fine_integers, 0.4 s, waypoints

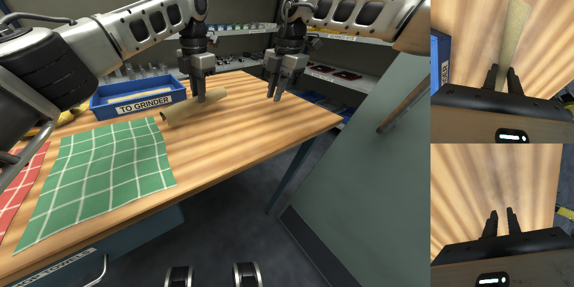R 558 -216 916, 0 0 -100, -91 -41 0, 21. L 554 27 920, 1 0 -100, -79 -61 0, 22. Base. Head -3 43. Camera 123 -4 1119, 73 -4 -68, -5 -100 0
55806,-21558,91571,26329,-17110,20,2053,55374,2652,91984,28179,-13884,109,2241,0,0,0,-496,7509

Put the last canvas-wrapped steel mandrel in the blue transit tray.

55786,-21554,91579,26329,-17112,24,2053,60932,16499,94794,28417,-15949,1361,1250,-10,0,0,-470,7508
